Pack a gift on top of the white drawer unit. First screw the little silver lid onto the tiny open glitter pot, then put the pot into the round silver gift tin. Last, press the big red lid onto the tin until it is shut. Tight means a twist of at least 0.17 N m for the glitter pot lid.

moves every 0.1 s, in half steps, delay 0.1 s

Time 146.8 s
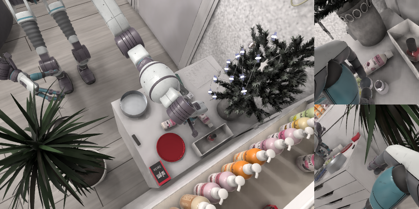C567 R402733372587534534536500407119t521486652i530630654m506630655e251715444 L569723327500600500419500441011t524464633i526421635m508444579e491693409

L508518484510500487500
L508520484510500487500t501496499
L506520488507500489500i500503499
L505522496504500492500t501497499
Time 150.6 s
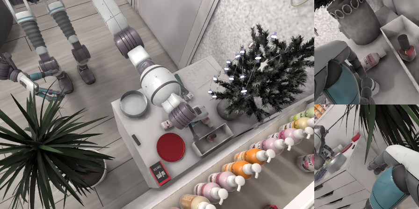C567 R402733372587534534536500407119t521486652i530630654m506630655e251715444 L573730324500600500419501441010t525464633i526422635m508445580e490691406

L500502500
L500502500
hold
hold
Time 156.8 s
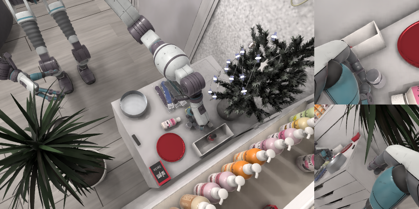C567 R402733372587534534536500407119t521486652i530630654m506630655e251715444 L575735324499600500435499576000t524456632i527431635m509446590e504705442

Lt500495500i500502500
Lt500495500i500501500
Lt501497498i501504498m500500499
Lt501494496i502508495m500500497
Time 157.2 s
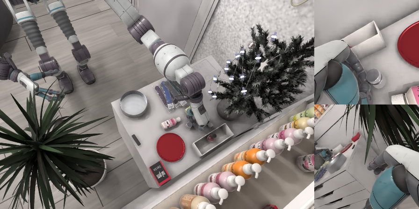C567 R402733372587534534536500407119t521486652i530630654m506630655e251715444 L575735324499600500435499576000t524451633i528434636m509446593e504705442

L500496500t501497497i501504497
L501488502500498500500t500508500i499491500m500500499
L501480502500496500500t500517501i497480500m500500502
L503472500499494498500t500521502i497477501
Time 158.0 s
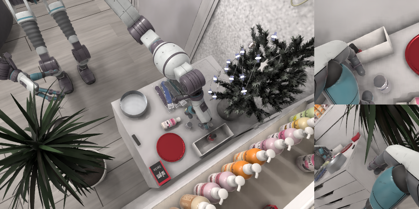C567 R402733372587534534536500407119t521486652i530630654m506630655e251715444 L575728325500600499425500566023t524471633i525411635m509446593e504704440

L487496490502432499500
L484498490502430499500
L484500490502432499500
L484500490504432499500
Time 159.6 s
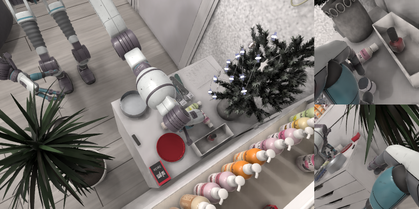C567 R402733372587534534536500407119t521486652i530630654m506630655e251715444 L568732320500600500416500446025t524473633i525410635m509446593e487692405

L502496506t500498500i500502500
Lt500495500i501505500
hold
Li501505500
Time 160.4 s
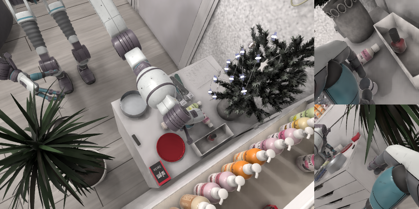C567 R402733372587534534536500407119t521486652i530630654m506630655e251715444 L568731321500600500416500446014t524467633i526419635m509446593e487693405

Lt499498500i500502500
Lt500499499i500502499m500500499
Lt500496498i500505498m500500496
Lt501493497i501507497
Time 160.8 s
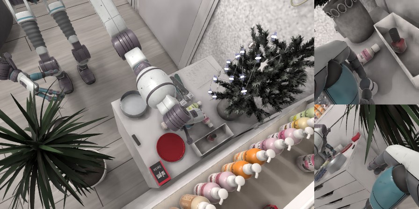C567 R402733372587534534536500407119t521486652i530630654m506630655e251715444 L568731321500600500416500446013t524466634i526421635m509446593e487693405

Lm500500496
Lt501492497i502508497m500500496
Lm500500496
Lm500500496
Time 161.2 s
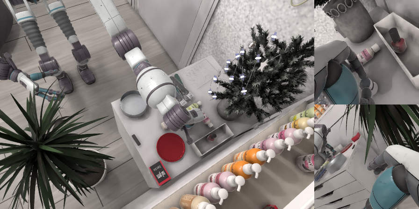C567 R402733372587534534536500407119t521486652i530630654m506630655e251715444 L568731321500600500416500446010t524465633i527422635m509446587e487693405

Li501509497m500500496
Lt501492497i501510496m500500496
L500504500t501491497m500500496
L500508500500502500500
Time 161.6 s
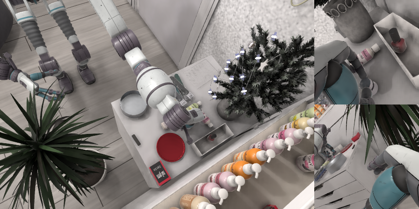C567 R402733372587534534536500407119t521486652i530630654m506630655e251715444 L568731321500600500416500446010t524464633i527422635m509445582e487693405

L501508502500516500500m500499498
L503508500500536500500
L504508502498560501500i502510496m500499499
L504508502498576501500
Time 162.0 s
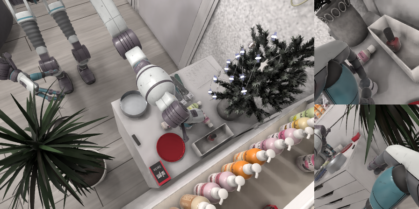C567 R402733372587534534536500407119t521486652i530630654m506630655e251715444 L569731321501600500408501462011t524464633i526422635m509445579e488696409

L504508502500584500500e531548590
L503508500500588500500
L504508502500588503500
L503506500498588504500
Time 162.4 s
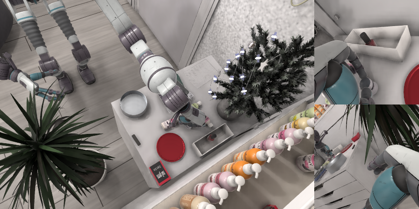C567 R402733372587534534536500407119t521486652i530630654m506630655e251715444 L569731321501600501401501513011t525464633i527422635m509444579e494705426

L504508499497588502500
L504508499497584502500
L503506500497570502500
L503506500497552502500
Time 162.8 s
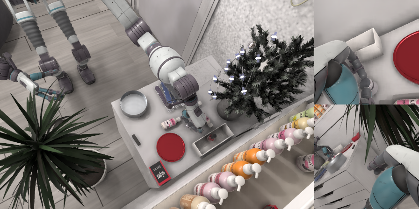C567 R402733372587534534536500407119t521486652i530630654m506630655e251715444 L570731320501600501432500573011t525464633i527422635m509444579e501706438

L501506502497528502500
hold
hold
hold
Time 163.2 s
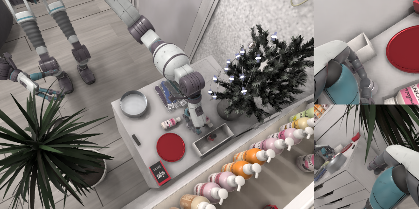C567 R402733372587534534536500407119t521486652i530630654m506630655e251715444 L570731320501600499446501584011t525464633i527422635m509444579e505704441

Rm500499500
Ri497500500m500482500
Ri494500500m500450485
Ri493500499m502433457
Rm503446442
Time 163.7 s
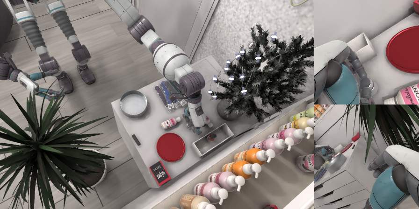C567 R402733372587534534536500407112t521486652i527629653m506608653e251715444 L570731320500600499446501584011t524464633i527422635m509444579e505704441

Ri497501500m503475455
hold
Rm500499494
hold
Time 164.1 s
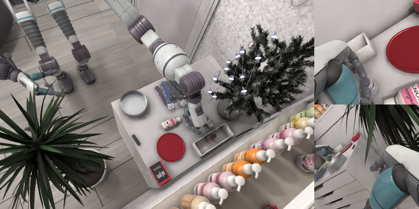C567 R402733372587534534536500407086t521486652i522630653m509555595e251715444 L570731320500600499446501584011t524464633i527422635m509444579e505704441

Lt501495499i500506498
Lt501500500i500501500
Lt500501500i500499500
hold
Lt500501500i500499500
Lt500502500i500499500
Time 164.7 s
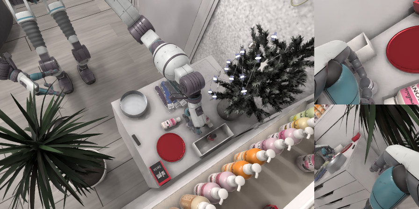C567 R402733372587534534536500407085t521486652i522628653m508555593e251715444 L570731321500600499446501584013t525466633i527420635m509444579e505704441

Lt500504501i500497500
Lt500504500
Lt500502500
Lt500499500i499498500m500501506
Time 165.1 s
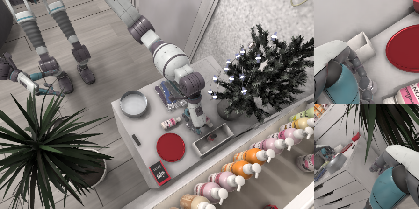C567 R402733372587534534536500407085t521486652i522628653m508555593e251715444 L570732321500600499446501584018t525469633i527418635m509444579e504704441

Lt499496500i499504500m500501514
Lt500495500i500505500
Lt500495500
Lt500500499i500501500
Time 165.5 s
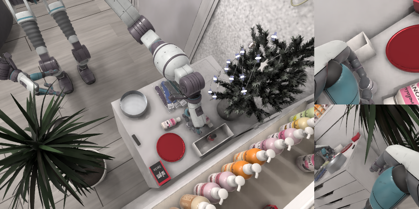C567 R402733372587534534536500407085t521486652i522628653m508555593e251715444 L570732321500600499446501584013t524466633i526420636m509446592e504704441

Lt500499499i500502499
Lt501496498i501505497m500501496
Lt500494498i501507497
hold
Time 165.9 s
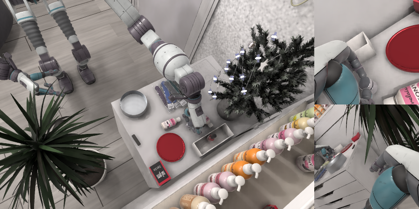C567 R402733372587534534536500407085t521486652i522628653m508555593e251715444 L570732321500600499446501584012t524466633i526421635m509445592e504704441

Lt500494498i501507498m500500496
Lm500500496
Lm500500496
Lt501494498m500500496
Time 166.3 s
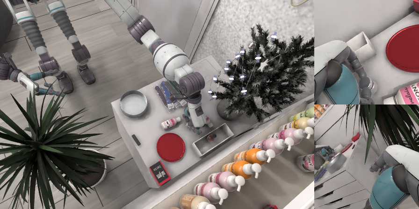C567 R402733372587534534536500407085t521486652i522628653m508555593e251715444 L570732321500600499446501584011t524465633i526422635m509446586e504704441

hold
Rt500503501i500496501 L499490498500498500500m500500496
Rt500507501i500493501 L499474498501492502500
Rt500510501i500491501 L494454499503486500500
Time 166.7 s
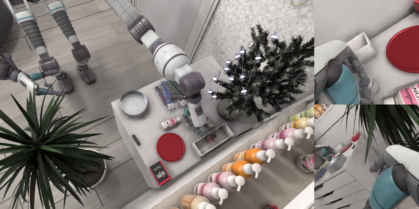C567 R402733372587534534536500407084t521487652i522627654m508555593e251715444 L570731321500600499445500584011t524465633i526422635m509446582e504704441

Rt500511500i500493499 L490438503502480499500m500499498
Rt500510500i500495498 L471444521500474500500
Rt500510500 L447466549500468500500e487532538
Rt500510500i500496499 L426490571502466499500
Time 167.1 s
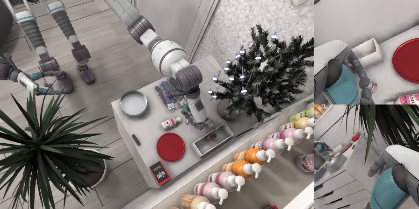C567 R402733372587534534536500407064t522500653i522613656m508555593e251715444 L567721322500600500434500575011t524465633i526422635m509445579e504704440

Rt500511500i500493500 L421498581503466500500
Rt500512500i500490500 L419502582501468502500
Rt500511500i500489500 L420502579501468502500
Rt500511500i500489500 L418502580504468502500
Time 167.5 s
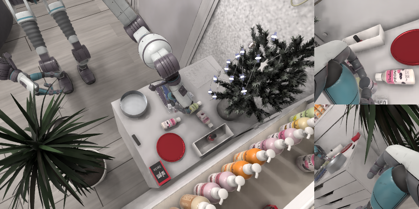C567 R402733372587534534536500407044t522514653i522604655m508555593e251715444 L549719340500600498416501555011t524465633i526422635m509445579e498715453

Rt500509500i500489500 L418502580504466502500
Rt500498500i500499500 L420502579504466502500e465536536
Rt500506499i500492499m500500498 L420502579504468502500e466532535
Rt500499500i500499500m500500499 L428508573504470502500
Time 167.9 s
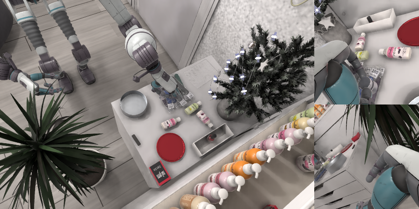C567 R402733372587534534536500407033t522521653i522595655m508555593e251715444 L532719357500600498406501533011t524465633i526422635m509445579e489724462

Rt500503500i500496500m500499500 L436518564504474502500
Rt500501500i500498500m500500501 L452530546504482502500
Rt501514498i502486498m500500498 L474544525504490502500
Rt500500501i499500500m500500501 L490548510
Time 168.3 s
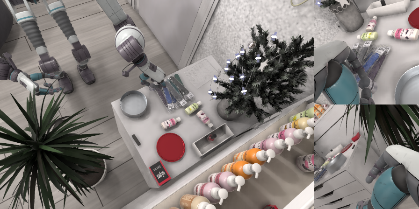C567 R402733372587534534536500407027t522525653i522590654m508554592e251715444 L520723368500600499402500517011t524465633i526422635m509445579e481731469

Rt500500501i500501500m500500501 L497540502
Ri499506501 L498524501503500500500
L500510500
hold
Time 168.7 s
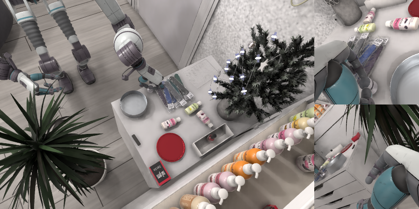C567 R402733372587534534536500407024t522527654i522589654m509554593e251715444 L520730369499600500401499516011t524465633i526422635m509445579e478733472

hold
L500500500
L500502500
L500504500
L500506500
L500506500
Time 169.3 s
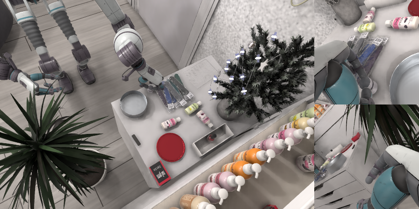C567 R402733372587534534536500407024t522527654i522589655m509554593e251715444 L520731369499600500401499516011t524465633i526422635m509445579e478733473

L500508500
L500508500e503498508
L500508500
L500500500
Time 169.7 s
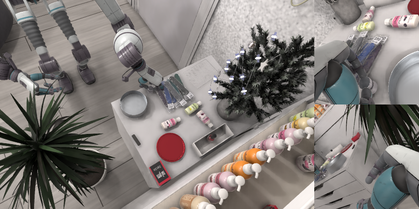C567 R402733372587534534536500407024t522527654i522589655m509554593e251715444 L520732369499600500401499516011t524465633i526422635m509445579e477733473

L500498500
hold
hold
hold
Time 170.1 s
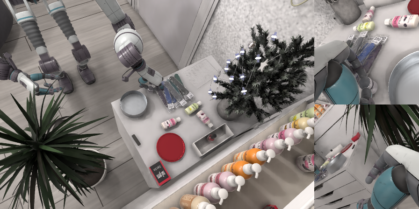C567 R402733372587534534536500407024t522527654i522589655m509554593e251715444 L520732369499600500401499516011t524465633i526422635m509445579e478733473

hold
L500504500t501495498i501506498m500499500
Lt501497499i501504499
Re482488474 L500504500i501505498
Re466478448 L500504500t501495499i501506498
Re463472437 Lt500494498i501507497
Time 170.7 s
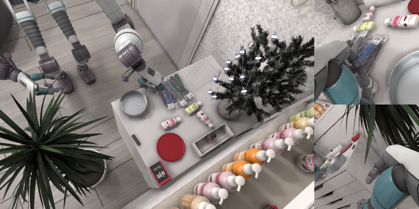C567 R402733372587534534536500407024t522527654i522589655m509554593e250714442 L520732369499600500401499516012t525465633i526421635m509444579e478733474

Re468474441 Lt500493498i501508497
Re473476447 Lt501492497
Re477478452 Lt501491497i501510496
Re481480456 Li502510496
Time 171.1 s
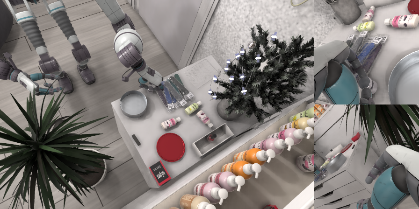C567 R402733372587535534536500407024t522527654i522589655m509554593e243709430 L520733369499600500401499516011t524465633i526422635m509444579e478733474

Re485482461
Re487482464
Re488482466
Re491486469
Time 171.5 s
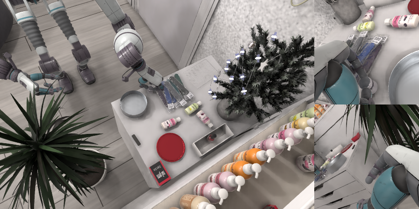C567 R402733372587534534536500407024t522527654i522589655m509554593e240705422 L520733369499600500401499516011t524465633i526422635m509444579e478733474

Re492488471
Re493488472
Re493486475
Re494488477
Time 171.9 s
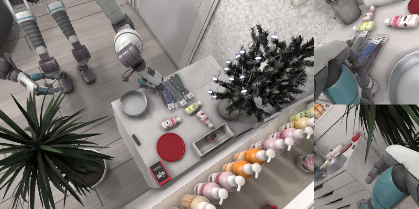C567 R402733372587534534536500407024t522527654i522589655m509554593e238702416 L520733369499600500401499516011t524465633i527422635m509444579e478733473

R500500500e494488477
Re495490478
Re495490478
Re495490478
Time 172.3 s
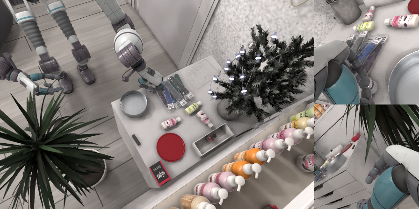C567 R402733372587534534536500407024t522527654i522589655m509554593e237699411 L520733369499600500401499516011t524465633i527422635m509444579e478733474

Re497490480
Re497490480
Re497490480
Re498488478
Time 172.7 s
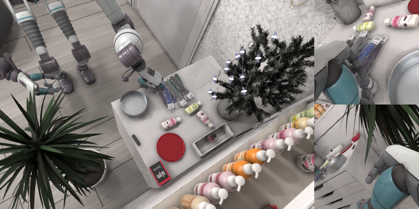C567 R402733372588534534536500407024t522527654i522589655m509554593e236697407 L520733369499600500401499516011t524465633i527422635m509444579e478733474

Re498488478
Re498490478
Re497490477
Re499488476
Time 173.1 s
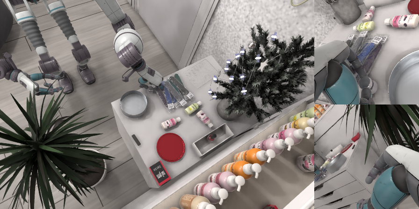C567 R402733372588534534536500407024t522527654i522589655m509554593e235695403 L520733369499600500401499516011t524465633i527422635m509444579e478733474

Re499488476
Re499488476
Re499486473
R502500499e500486472 L500504500500502500500
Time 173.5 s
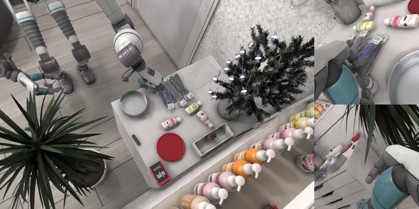C567 R402733372588534534536500407024t522527654i522589655m509554593e235693398 L520733369499600500401499516011t524464633i527422635m509444579e478733474

R516498500498504501500e510502477 L500504500500516500500
R534494504498510501500e523526484 L502504499500538500500
R553490506500516500500e541554493 L504504499500566500500
R567488508501520502500e558576505 L504504499498588501500
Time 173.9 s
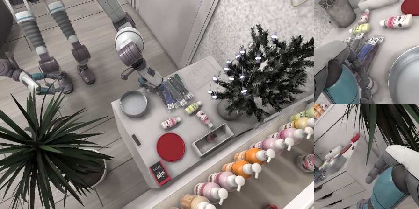C567 R405733372589535531533500406024t522527654i522589655m509554593e237694393 L520733369500600501404500529011t524464633i527422635m509444579e480732477

R584484510500524503500e581602522 L502502499498598501500
R598482511500528503500e606620541 L502502499498600501500e562448581
R606484515500532503500e629624538 L503504498497600502500
R610486517500534503500e649612517 L503504498497602505500
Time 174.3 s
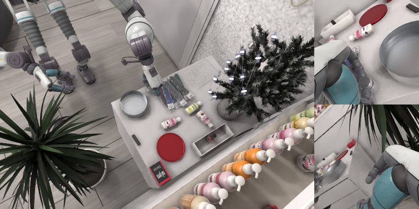C567 R422729373592535516516501401024t522527654i522589655m509554593e253714398 L520733368501600502442499582011t524464633i527422635m509444579e493723494

R612486519498536504500e663600503 L503504498498604504500e568434525
R613488520500538503500e675586499 L502504496498604504500
R612492526500538503500e686572496 L499504496498602504500
R612494529498538501500e690554492 L500504497499602506500e541464449
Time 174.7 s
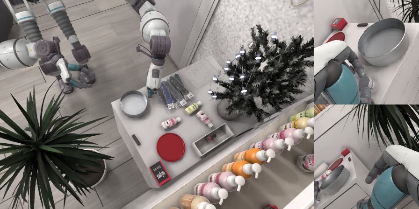C567 R445727376593537491490500400025t522527654i522589655m509554593e286735400 L520733368502600502512498599011t524464633i527422635m509444579e507709499

R610498530498538501500e695538488 L498504497499604506500t502491497
R609500531501538502500e697518487 L498504497501604504500
R607502532501538502500e689508516 L498504497501604502500
R606500534501538502500e678502558 L498502497501604502500
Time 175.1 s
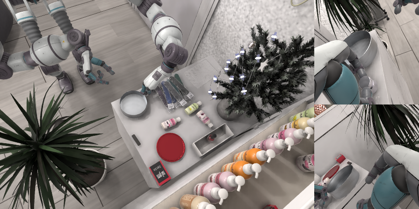C567 R465726380588536469467500406025t522527654i522589655m509554593e326744398 L520733367501600500570499572011t525464633i527422635m509444579e515702486

R606502534501538502500e676488555 L496504498502604503500
R606502531501538502500e677464518 L496504498504602502500
R598506511501532502500e660448483 L496502498503588500500e513462423
R586510493502522503500e629446469 L496502498503568500500e523452449
